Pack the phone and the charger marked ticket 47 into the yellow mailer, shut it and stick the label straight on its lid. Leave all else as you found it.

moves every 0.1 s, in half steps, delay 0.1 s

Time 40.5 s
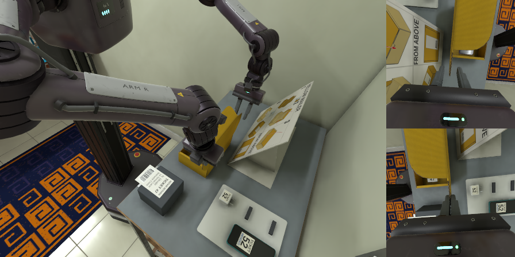C546 R517636341515597521582500443002e446532300 L557635399485597478417500556023e516537466

hold
hold
hold
L488502509
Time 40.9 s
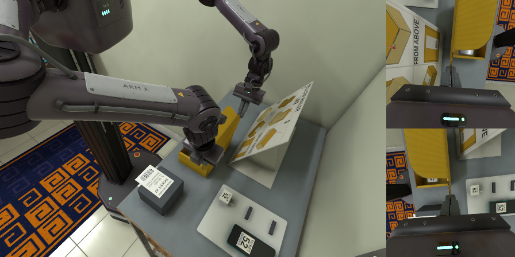C546 R517636341515597521582500443002e446532300 L557635399485596478417500556002e516537465

hold
hold
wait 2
L487504511
L485504511
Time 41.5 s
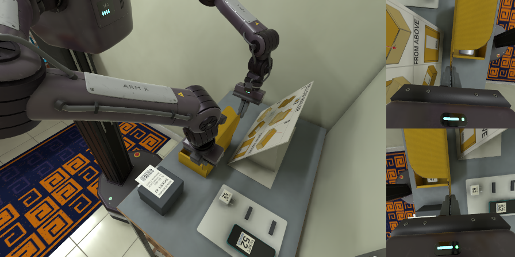C546 R517636341515597521582500443002e446532300 L557635399485596478417500556002e516537466

hold
hold
R498500502
hold
Re506518506
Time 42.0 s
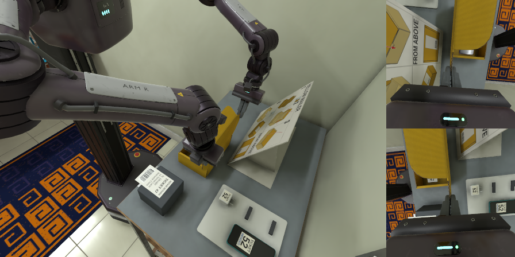C546 R517636341515597522582500443002e446532300 L556635399485596478417500556002e516537467

Re500528504
Re496536504
Re498536506
R494500506500506500500 L489504511502494500500
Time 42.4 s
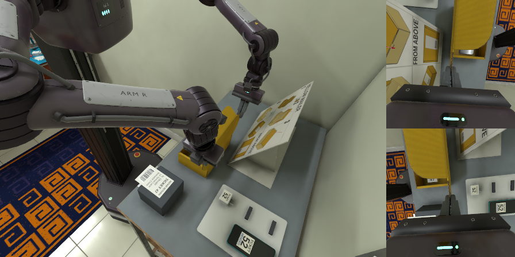C546 R517635341515597521582500443002e444536300 L556635399485596478417500556002e516537467

R492500508500518500500 L485504511502484500500
R491500510500528500500 L483504513502474500500
R489500513500534500500 L483504511502466502500
R489500515500536500500 L483504511502462502500
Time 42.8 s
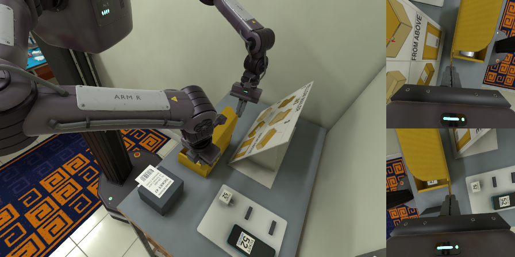C546 R516636342518597519573500431002e441539299 L555635400489597477410500543002e516538471

R491500514500536500500 L482504509500462500500
R491500514500538500500 L482504507500462500500
R491500516500538500500 L482504507500462502500
R493500516500536500500 L482504505500462502500
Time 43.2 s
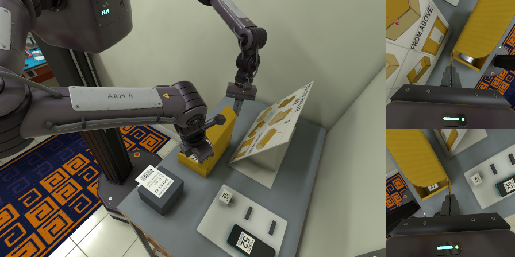C546 R514635344523597513550500414002e439541298 L552635400497597474401501516002e515541480

R495500516500536500500 L484504503500464502500
R495500516500538500500 L484504503500464502500
R495500518500538500500 L484504501500462500500
R497500518500536500500 L484504501500462500500
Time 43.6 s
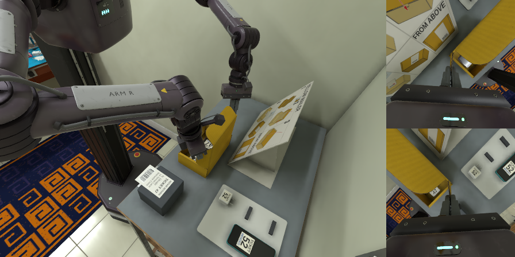C546 R513635347526596506524500403002e440543299 L549635401504597474401500488002e514543484

R497500518500536500500 L484504501500462502500
R499500518500536502500 L484504499500462502500
R499500518500536502500 L484504499500462502500
R499502518500538500500 L486504497500464502500
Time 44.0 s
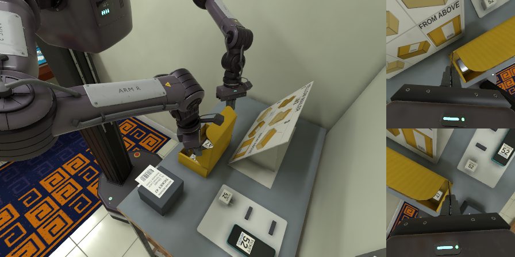C546 R513635350526596499496500400002e443545302 L546635400511597476409500460002e513546487

R499502518500538500500 L486504497500464500500
R501500518500536500500 L486504495500462500500
R501500516500536502500 L488504495500462502500
R503500516500536502500 L488504495500462502500
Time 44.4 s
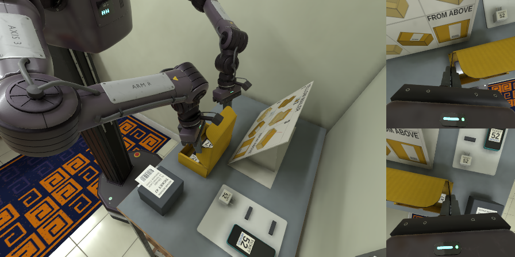C546 R513635353525596491468500405002e448549305 L544635398517596480423500436002e512549485

R503502516500536500500 L488504493500462500500
R499504518498532496500 L486506497496468496500
R493506520493526488500 L484510503492474490500
R487510521489518483500 L482514507487482485500
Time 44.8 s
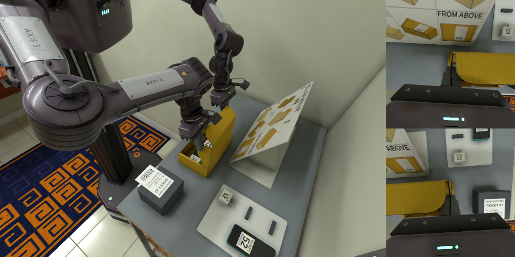C546 R514636356525595483444500417002e454552311 L541636396524596483442501418002e512552483

R481512519487508479500 L481516511485490481500
R479514519485502479500 L481518515483496477500
R479516519485500479500 L483520515483500477500
R479516519485500479500 L483522513483500477500
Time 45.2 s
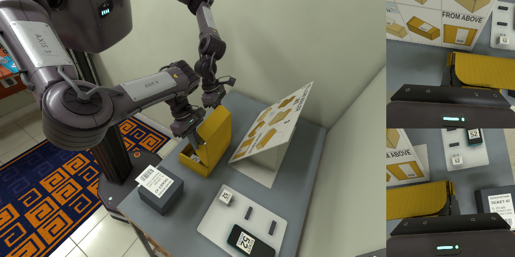C546 R511639359539587472440502420002e454556314 L537638398541588475448499415002e508555492

R479516519485500477500 L483522511483500477500
R481516517485500477500 L483524511483502477500
R483516517485500479500 L485524511485502477500
R483518517483500477500 L485524511485502477500
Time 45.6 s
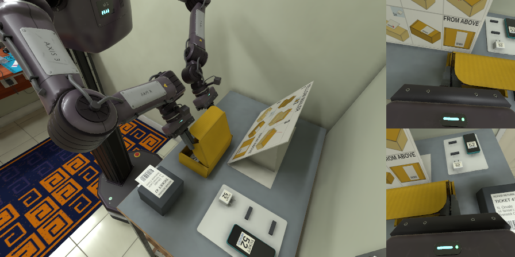C546 R508643361555575462440503420002e453563317 L534642400556575464448498414002e506555500

R485520513483500477500 L484526509485502477500
R488518509485500481500 L488522509487502481500
R492512506489500487500 L490516508489502485500e497528470
R496508506496500492500 L492510506494500490500
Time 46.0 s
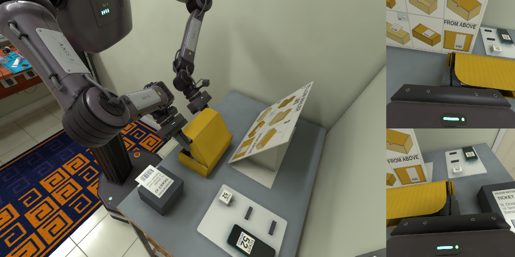C546 R505647363566560454440503420002e456565322 L532647402567560456447497415002e507555495

hold
R496500504500502500500
hold
hold
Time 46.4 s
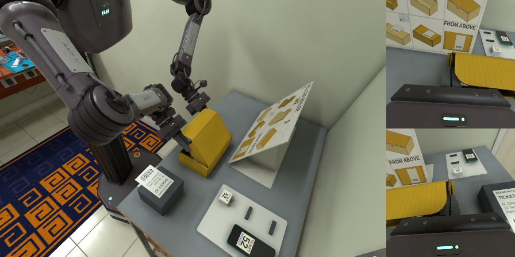C546 R505648363567557453440504420002e458566324 L532647402569557456448497415002e507558493

L496502504500502500522
hold
hold
hold
hold
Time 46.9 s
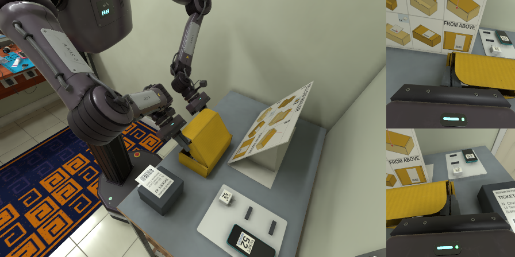C546 R505648363567557453440504420002e458566324 L532647402569557455447497415002e507558493

R498500504500500500500 L498500502
hold
L487490511e492508508
L467476522498498500530e483512529
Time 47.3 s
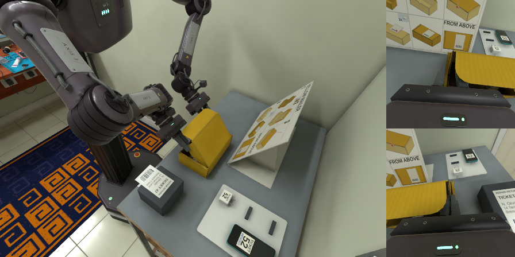C546 R505647363567557453441504420002e458566324 L531648402568558455447497415024e507558493

L453472528494494504500e476520537
L451480528486488509500e472526533
L457490524481482513500e473526523
L463500518477478515500
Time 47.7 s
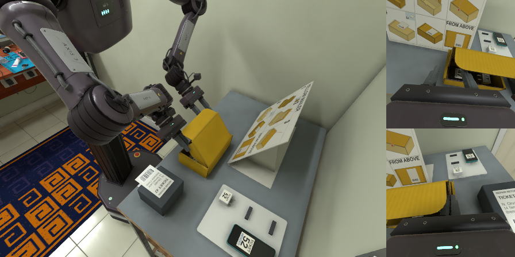C546 R505647363567557453441504420002e458566324 L523642407568558456451491413054e502561502

L469504514475478515500
L471502511477478517500
L473500511477478517500
L474496507477480515500
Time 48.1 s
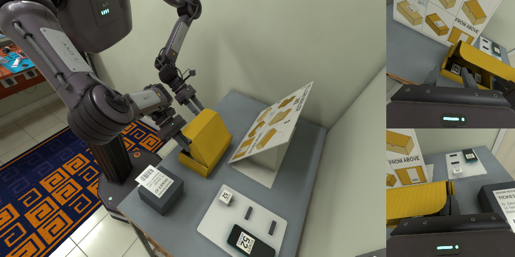C546 R505647363567557453441504420002e458566324 L517642410568559457469470410054e497565505

L478494503477480515500
L480490501477478517500
L482486499477478517500
L486486497477478517500
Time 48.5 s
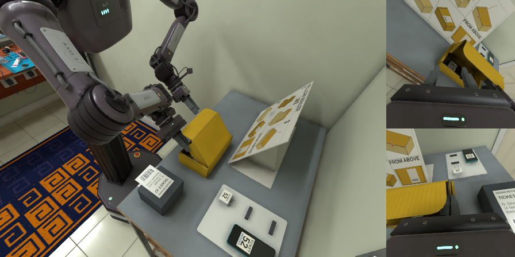C546 R505647363567557453441504420002e458566324 L513641411567561458489452413054e494568507

L488484493477478517500
L487484489477480515500
L489484485477480515500
L489486481477478517500
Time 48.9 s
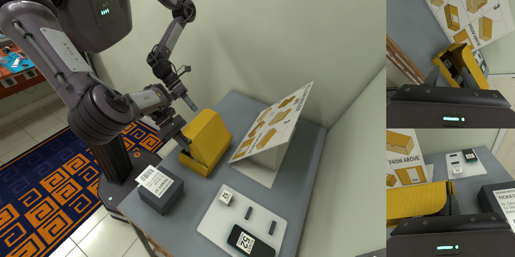C546 R505647363567557453441504420002e458566324 L511637409566562458510437423054e491570508

L491488478477478517500
L491490474477480517500e499516478
L493490470477480517500
L494490466477478515500
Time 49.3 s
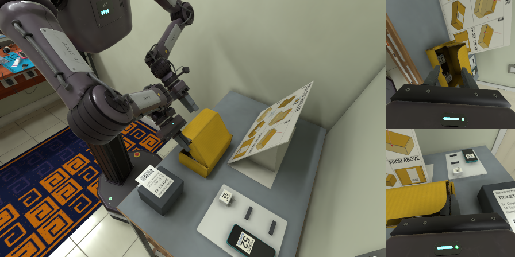C546 R505647363567557453441504420002e458566324 L509634404565563458531428438054e490573506

L494492468479478515500
L494492468479480515500
L497504474483484513500
L499524482488490509500
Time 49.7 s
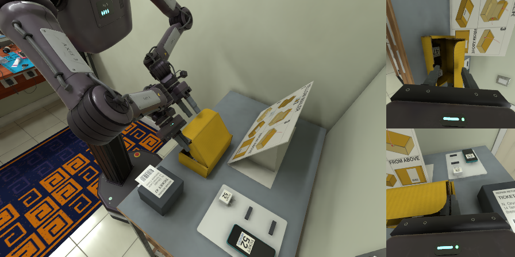C546 R505647363567557453441504420002e458566324 L509632396564564458549424457054e488578502

L500532490
R498500506500500500522 L500530498498500500500
L498520502
hold
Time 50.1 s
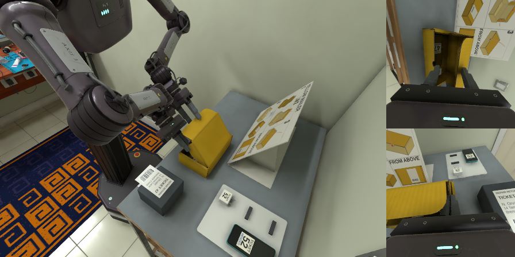C546 R505647363567557453441504420002e458566324 L510638393564565458553424464054e485581500

hold
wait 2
R496498504
hold
Re514476493
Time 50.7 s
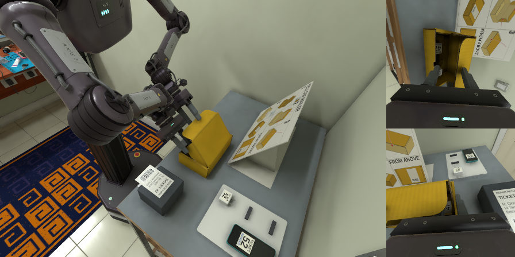C546 R505648363567557453441504420024e458566324 L510639393564564457553423464054e485581500

R498500504
R498500504500500500500e513472489
Re511470487
R496496506
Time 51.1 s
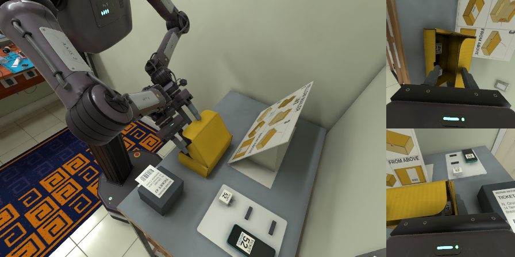C546 R505648363567557452440503420024e458564323 L510639393564564457553423464054e485581500

R481484517e497486486
R459472526502500502540e485492477
R441478515510498508540
R432492493519494515540 L494502502
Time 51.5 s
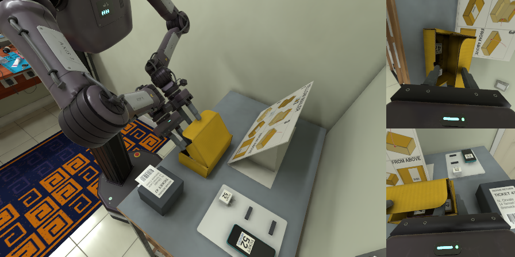C546 R501644365566558453440503420024e456564320 L510639393564564457553423464054e485581500

R437502475523492521540
R446508467525492525540
R474506455527494525539
R501498446525496525500e498368454
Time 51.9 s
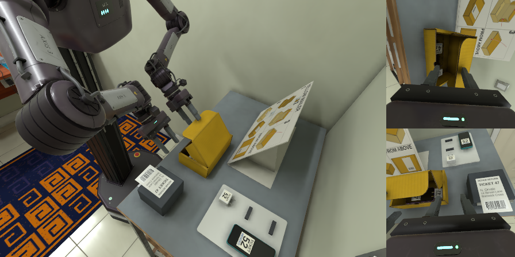C546 R488644360559574467444509418055e451552309 L510639393564564458553424464054e485581500

R535486440523496525500e449398442
R559480443523494521500e415442440
R576480450523492519500e424480462
R584486464523494521500e467500486
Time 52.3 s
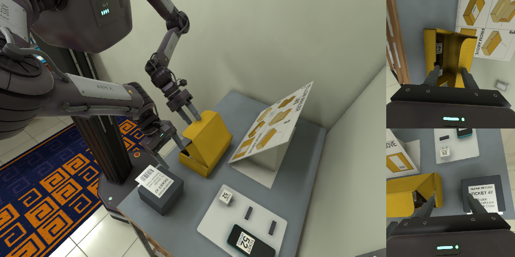C546 R494642348546587485445515418079e443532299 L510639393563564457553424464054e485581500

R590498494523494521500e527506515
R593510523521494519500e568504533
R589518550519496517500e585518550
R581524564517496515500e583528558 L498502504
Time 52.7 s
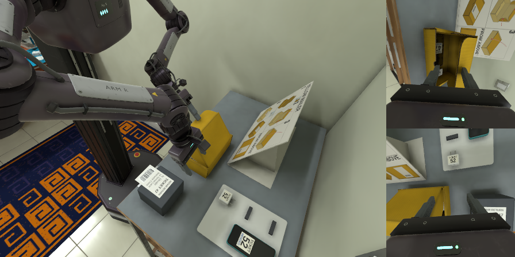C546 R514641344533594503447521418079e446532300 L510639392564564457553424464054e485581500

R573528568517496515500e581532568
R571528567515496513500
R569534565515496511500
R563542561513496511500
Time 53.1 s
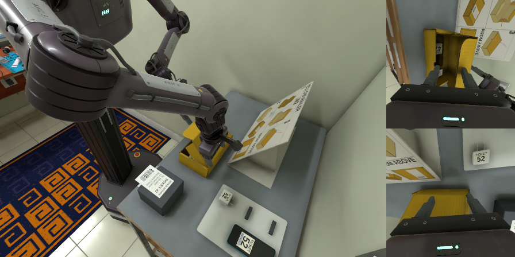C546 R532647358522596516446525419079e463538314 L510639393564564457553424464054e485581500

R538556542508498508500
R511566523
R491556510500500500500
R482534507
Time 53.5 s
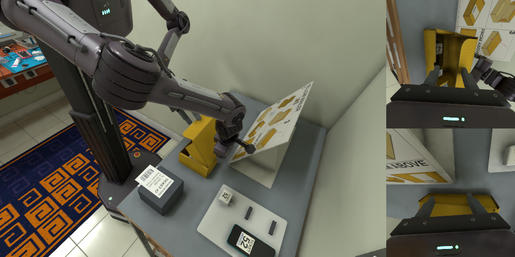C546 R542659367515596523446527420079e472548329 L510639393563565457553424464054e485581500

R486516505
hold
hold
L494520504
